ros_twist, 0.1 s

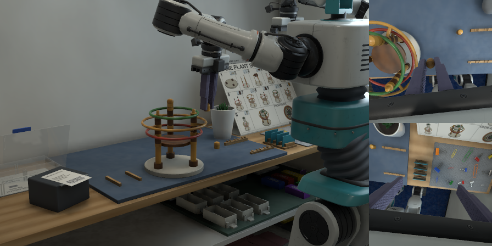R 435 -220 303, 0 0 -100, 0 -100 0, 128. L 414 186 198, 10 0 -100, 11 -99 1, 20. Base. Camera -804 1261 552, 75 -61 -25, -63 -78 0

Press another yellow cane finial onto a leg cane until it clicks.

right_twist: {linear: {x: 0.000, y: 0.000, z: 0.000}, angular: {x: 0.00, y: 0.00, z: 0.00}}
right_gripper: {position: 0.128}
left_twist: {linear: {x: -0.088, y: 0.165, z: 0.141}, angular: {x: 0.03, y: -0.02, z: -0.09}}
left_gripper: {position: 0.000}
cmd_vel: {linear: {x: 0.000, y: 0.000}, angular: {z: 0.00}}
